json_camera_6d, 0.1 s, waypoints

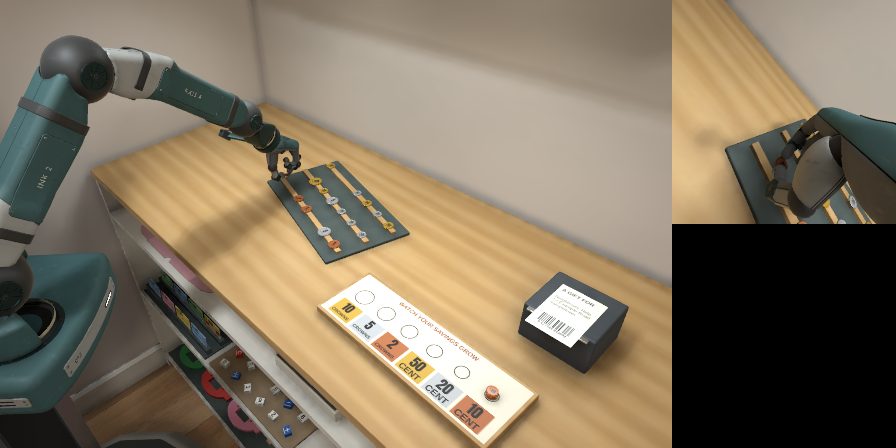R -120 -115 1268, 6 80 60, 61 -50 61, 5, tips 18 32 106, 18 60 108, 6 44 66. Camera 694, -6 -80 -60
{"arm": {"position": [-0.120, -0.115, 1.268], "rotation": [-0.788, -0.331, 0.520, 0.613, -0.505, 0.608], "gripper": 0.005, "thumb": [0.018, 0.032, 0.106], "index": [0.018, 0.060, 0.108], "middle": [0.006, 0.044, 0.066]}}

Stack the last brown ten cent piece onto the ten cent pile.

{"arm": {"position": [-0.077, -0.077, 1.200], "rotation": [-0.702, -0.393, 0.594, 0.709, -0.458, 0.536], "gripper": 0.000, "thumb": [0.018, 0.038, 0.103], "index": [0.019, 0.054, 0.105], "middle": [0.006, 0.044, 0.063]}}
